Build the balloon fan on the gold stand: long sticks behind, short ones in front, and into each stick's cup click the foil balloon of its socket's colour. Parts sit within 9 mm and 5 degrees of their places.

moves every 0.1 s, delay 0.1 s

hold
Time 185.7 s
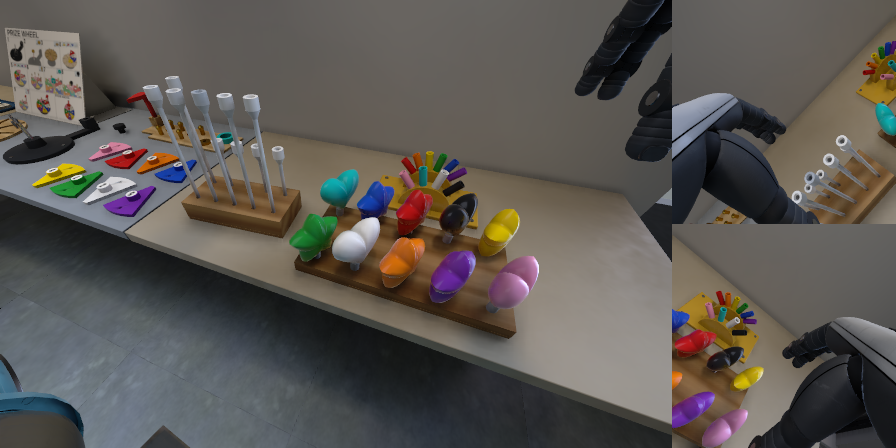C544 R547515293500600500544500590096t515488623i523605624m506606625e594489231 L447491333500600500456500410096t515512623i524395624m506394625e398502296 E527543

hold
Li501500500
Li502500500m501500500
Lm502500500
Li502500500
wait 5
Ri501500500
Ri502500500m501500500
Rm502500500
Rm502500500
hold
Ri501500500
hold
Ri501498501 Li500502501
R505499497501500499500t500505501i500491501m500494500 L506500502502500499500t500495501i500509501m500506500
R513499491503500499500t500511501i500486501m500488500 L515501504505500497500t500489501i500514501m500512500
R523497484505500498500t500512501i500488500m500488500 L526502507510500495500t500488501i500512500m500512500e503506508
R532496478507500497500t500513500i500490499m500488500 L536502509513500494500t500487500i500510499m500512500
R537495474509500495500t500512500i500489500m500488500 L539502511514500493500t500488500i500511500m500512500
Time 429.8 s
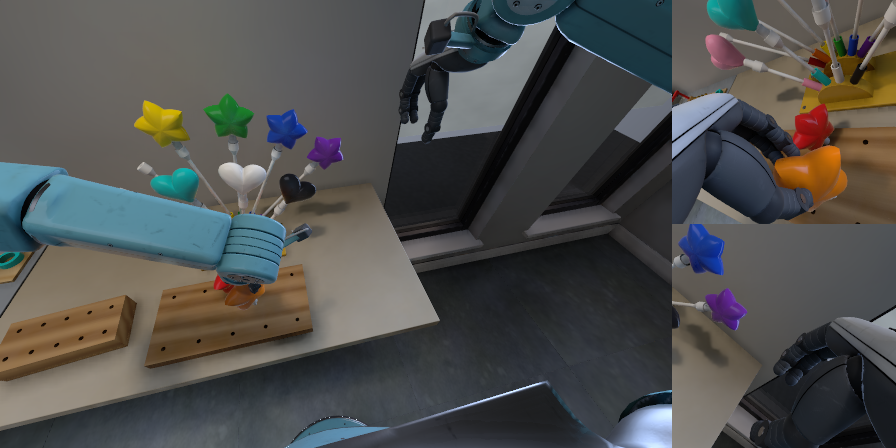C548 R533551349500600500477500597049t515515624i524579625m506579625e604526301 L457608311500600500582500443029t515477624i524434625m507432625e412534284 E487548

L522490516500514500500
L517492512500510500500
L511495508501507499500
L505498504
L501499501
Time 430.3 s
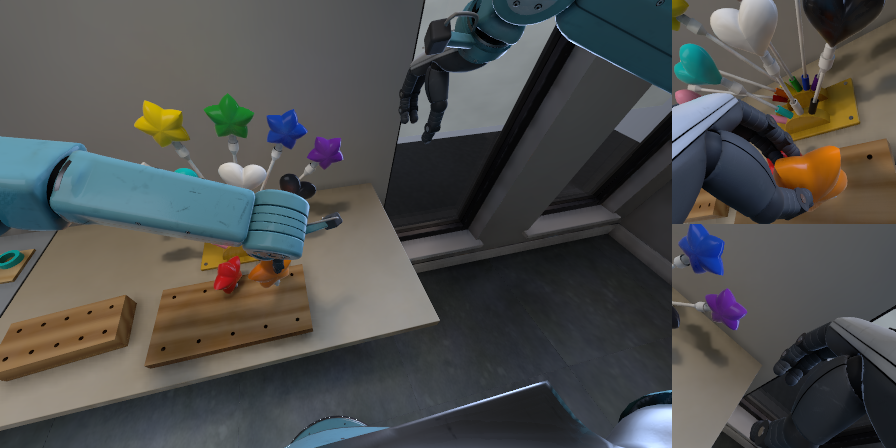C548 R533551349500600500477500597049t515515624i524579625m506579625e604526301 L467604318500600500567500426029t515477624i524434625m507432625e417531286 E487548

L500500500500500500500
L500500500t504483496m499508498
B500501499
B503510489
B508523473
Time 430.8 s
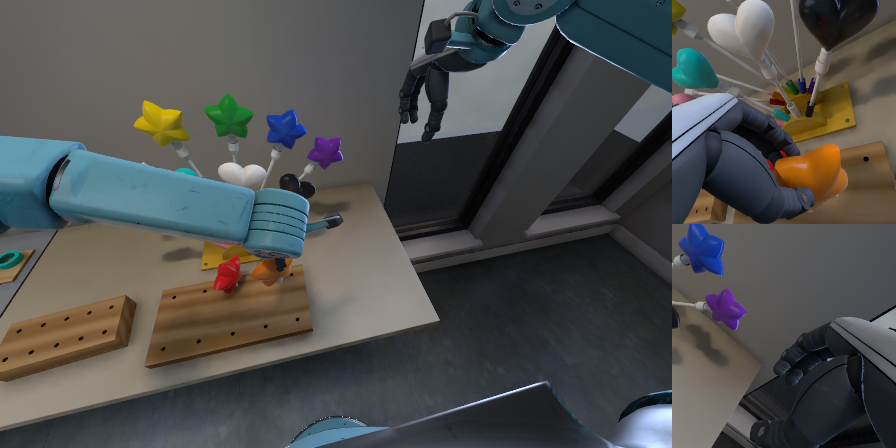C548 R533551349500600500477500597049t515515624i524579625m506579625e604526301 L468603319500600500567500426029t517477624i524434625m506433625e417531286 E487548

B512535459
B514540454
B512535460
B507521475
hold
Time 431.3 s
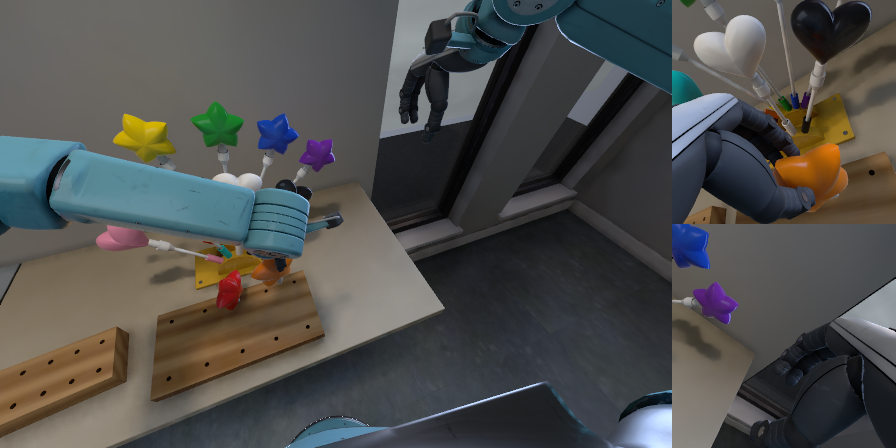C548 R533551349500600500477500597049t515515624i524579625m506579625e606526302 L468603319500600500567500426029t517477624i524434625m506433625e419531285 E487548

Lt501483496
hold
hold
hold
hold
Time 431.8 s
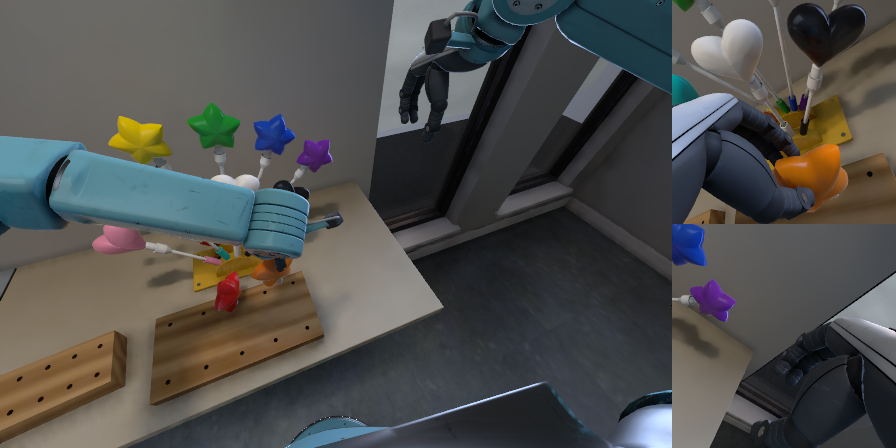C548 R533551349500600500477500597049t515515624i524579625m506579625e604526301 L468603319500600500567500426029t516477624i524434625m506433625e418531286 E487548

hold
L492494500500501499500
L482487501501502497500
L472480502502503496500
L466475502502504495500
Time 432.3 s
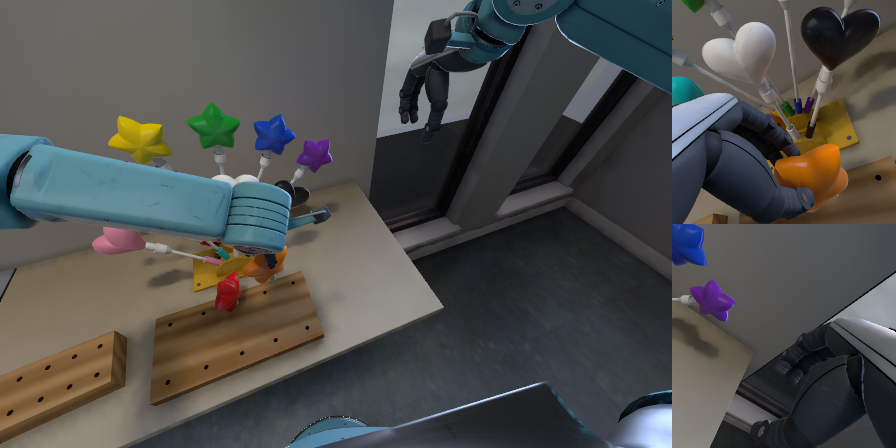C548 R533551349500600500477500597049t515515624i524579625m506579625e604526301 L463600319503600501565499424029t516477624i524434625m506433625e413529284 E487548

L462471502502504495500
L459469502502504494500e455484463
L458469502501505494500t500483496
L458469501502505494500
L458469502502505494500
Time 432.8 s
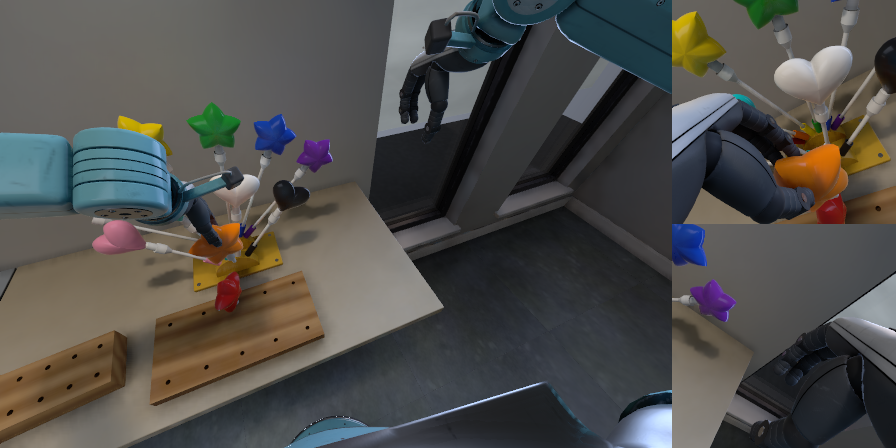C548 R533551349500600500477500597049t515515624i524579625m506579625e604526301 L442584320514599504558495419029t516477624i524434625m506433625e388522267 E487548

L458469502502504495500
L458470503502504495500
L458470503502505494500e480502460
L457470503502505494500e484502463
L457470503503504494500e488502467
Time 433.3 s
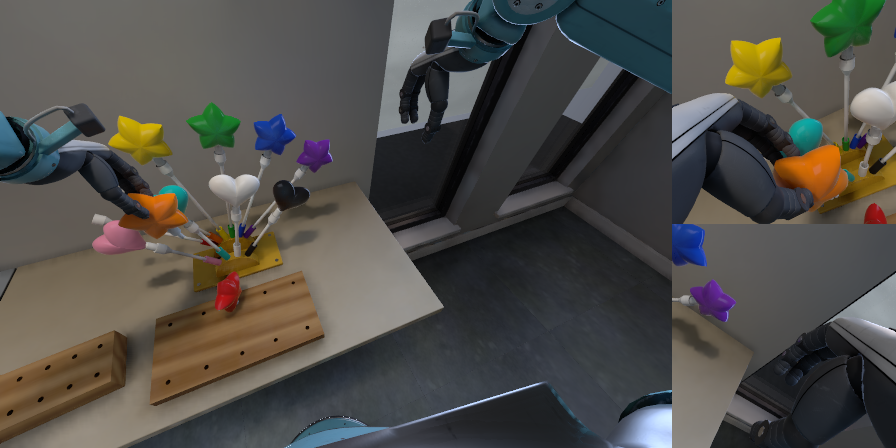C548 R533551349500600500477500597049t515515624i524579625m506579625e604526301 L420567321525597507550493414029t515477624i524434625m506433625e373522243 E487548

L457473505503504495500e491505474
L457476509503505495500e494507483
L456480515504505495500e497505492
L455485519505504495500e499503499
L456491523505503496500e501502506
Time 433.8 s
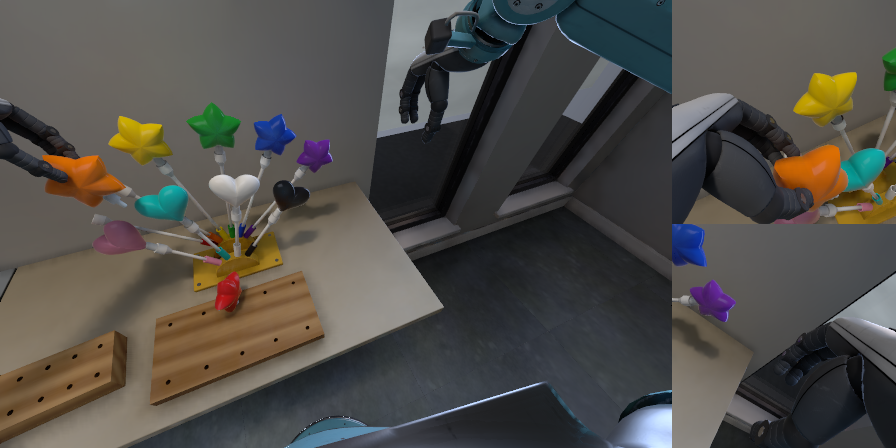C548 R533551349500600500477499597049t515515624i524579625m506579625e604526301 L397554327536593510542494410029t515477624i524434625m506433625e368525231 E487548

L458495526506503496500
L463500526506502497500
L469504523505502497500
L481509518504501498500
L492515513503501499500
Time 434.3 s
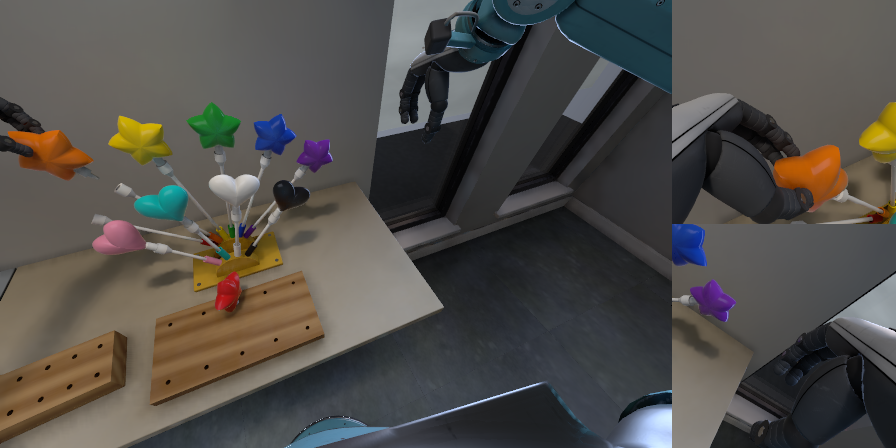C548 R533551349500600500477500597049t515515624i524579625m506579625e604526301 L377553339543589517538499407029t515477624i524434625m506433625e370527237 E487548

L501516508
L505514505
L504508502
hold
Lt503483496i498509498m500507497
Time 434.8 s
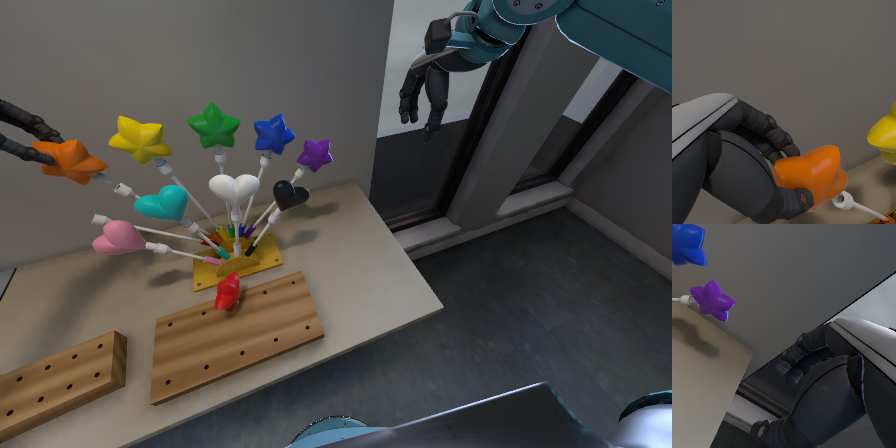C548 R533551349500600500477500597049t515515624i524579625m506579625e604526301 L378559343544588518537501407029t515477624i524434625m506433625e370530240 E487548

hold
L500500500
L501502500499498499500
L502504500498496499500
L502505500
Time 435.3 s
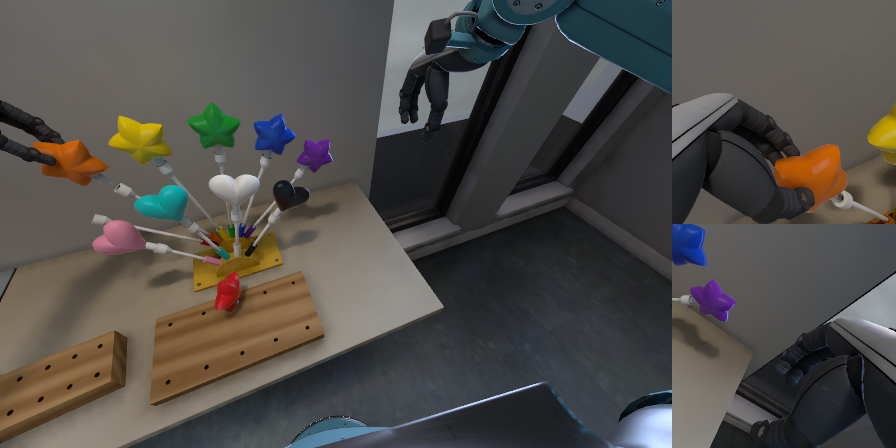C548 R533551349500600500477500597049t515515624i524579625m506579625e604526301 L378560343544588518539499408029t516477624i524434626m506433625e370530240 E487548

L503506501499498500500
L503506501
L503505501
L502505501
L502505501
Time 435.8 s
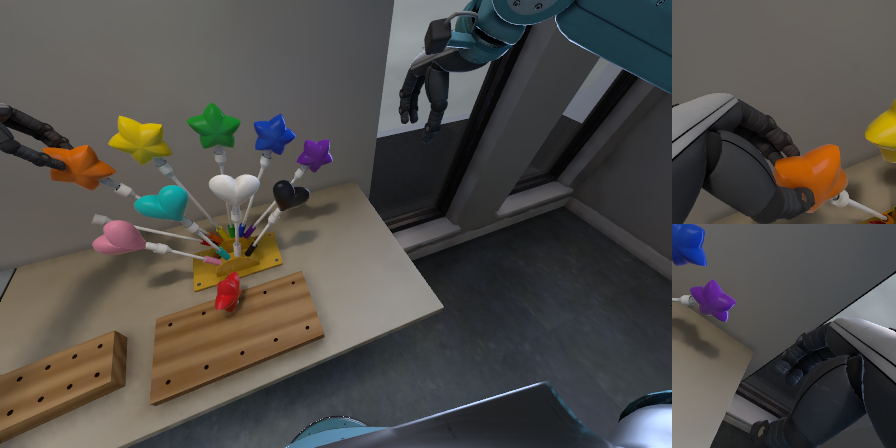C548 R533551349500600500477500597049t515515624i524579625m506579625e604526301 L379562343544588518541498409029t516477624i524434626m506433625e370530240 E487548

L503505501
L503505501t501483496
L503505501
L503505501
L503506501
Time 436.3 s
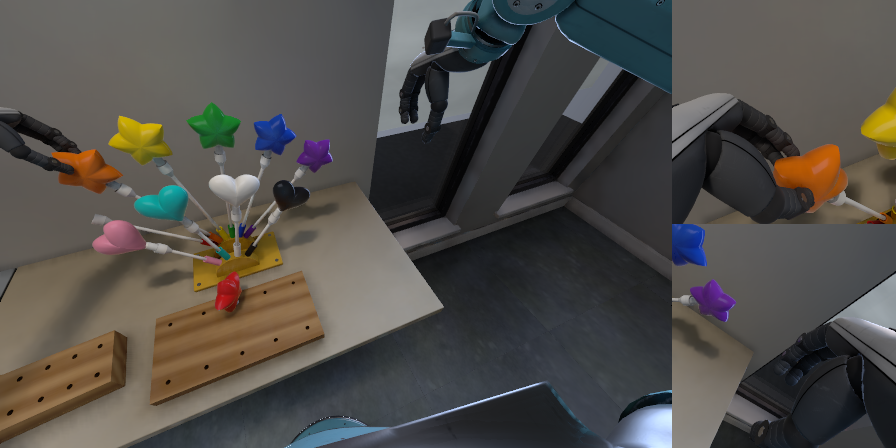C548 R533551349500600500477500597049t515515624i524579625m506579625e604526301 L381565344544588518541499409029t516477624i524434626m506433625e370531240 E487548

L503508501
hold
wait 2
L501504501
L500502500t500487497i499507498m500505498
Lt500496499i500503499m500502499
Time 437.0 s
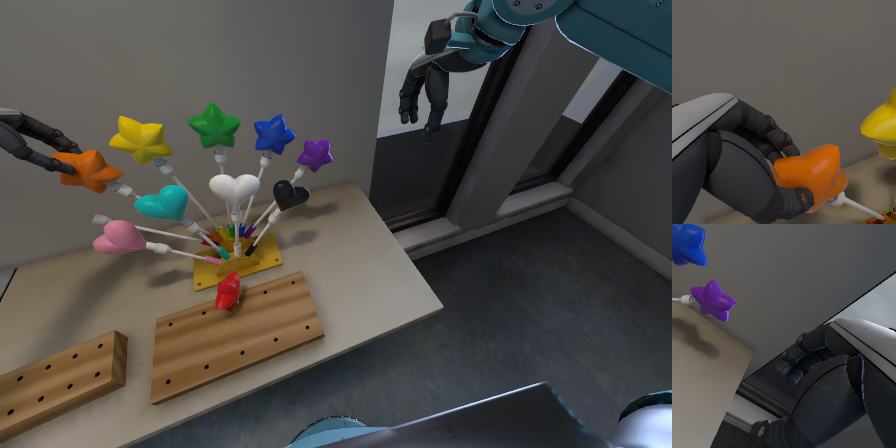C548 R533551349500600500477500597049t515515624i524579625m506579625e604526301 L381565344544588518541499409029t516477624i524434626m506432625e370531240 E487548

Lt500501500i500499500m500499500
Lt500501500i500499500m500499500
L500501500t500502500i500498500m500498500
Lt500502500i500497500m500497500
Lt500505500i500493500m500493500
Lt500506500i500491500m500493500
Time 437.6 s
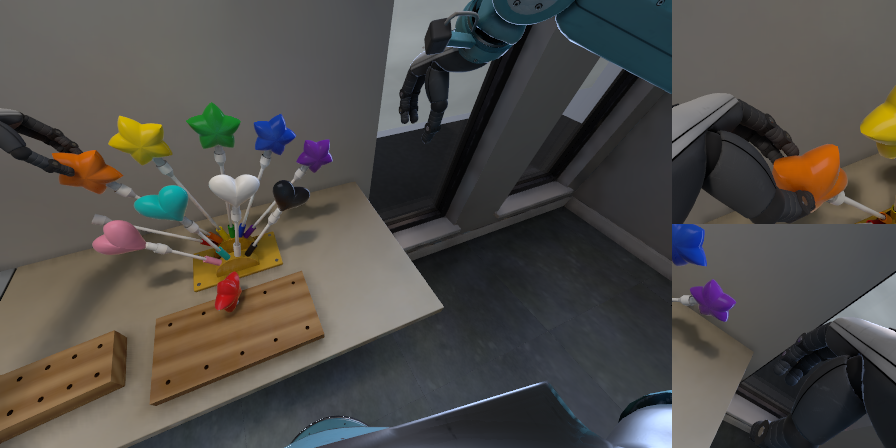C548 R533551349500600500477500597049t515515624i524579625m506579625e604526301 L381565344544588518541498409035t515480624i524431626m506430625e370531240 E487548

Lt500503500i500493500
hold
L499499500t500499500i500500499
Re500501500 L496492498e500494499
L492483496t500499500
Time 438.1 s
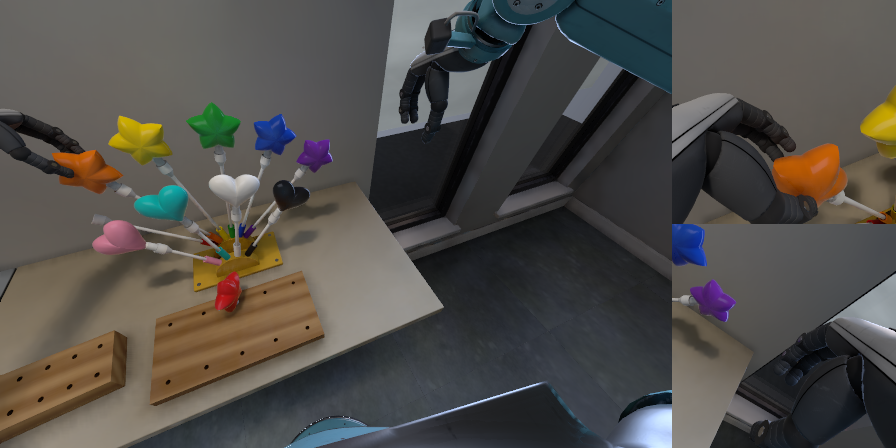C548 R533551349500600500477500597049t515515624i524579625m506579625e604526301 L381565344544588518541498409046t515484624i524423626m506423625e370531240 E487548

L490476494500499500500
L491475491500498501500
L497476485499495502500
L505481478497491503500
L517491474496488504500
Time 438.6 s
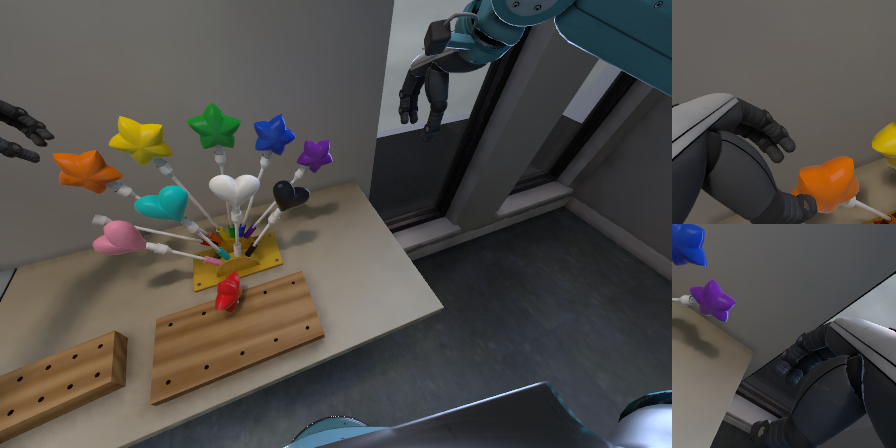C548 R533551349500600500477500597049t515515624i524579625m506579625e604527301 L377554339542589519545498411045t515483624i524423625m506423625e370527237 E487548

L526501474496486504500
L531513477495485505500
L533522480494484505500
L535529483493484504500e503494508
L536533486493484504500
